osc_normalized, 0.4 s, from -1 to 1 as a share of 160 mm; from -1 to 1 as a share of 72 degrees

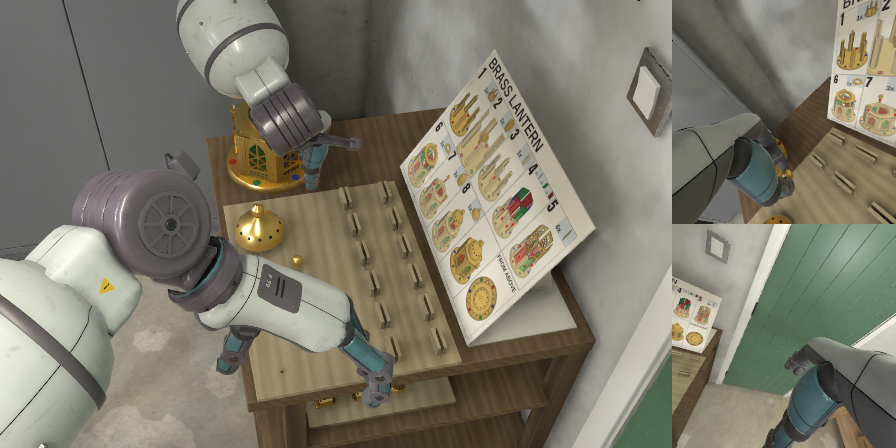R 492 -488 428, 0 -1 -100, 90 -44 0, 119, tips 21 -14 152, 30 130 154, 6 130 155. L 677 55 122, 1 0 -100, -41 -91 0, 4, tips 21 -41 153, 24 -75 155, 9 -55 81. Base. Camera 382 -878 1109, 22 62 -75, 95 -32 2

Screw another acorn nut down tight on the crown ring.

[0.000, 0.000, 0.000, 0.000, 0.000, 0.000, -1.00, 0.000, 0.000, 0.000, 0.000, 0.000, 0.000, 0.000, 0.000, 0.000, 0.064, 0.431, 0.275, -0.003, -0.003, 0.024, 1.00, 0.000, 0.000, 0.000, 0.000, 0.000, 0.000, 0.000, 0.000, 0.000, 0.000, 0.000, 0.000]
